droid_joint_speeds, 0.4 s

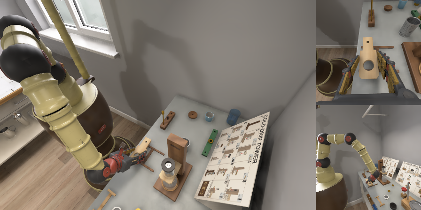R joints 26 20 64 73 -131 -57 -155, 490 -30 59, 1 70 -72, 100 -1 0, 59. Torso joints 258. Base. Camera 827 -278 838, -39 56 -74, 87 49 -8

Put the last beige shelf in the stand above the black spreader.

[0.11, -0.25, -0.22, 0.12, -0.19, -0.27, 0.25, 0.62, 0.000, 0.000, 0.000, 0.000]
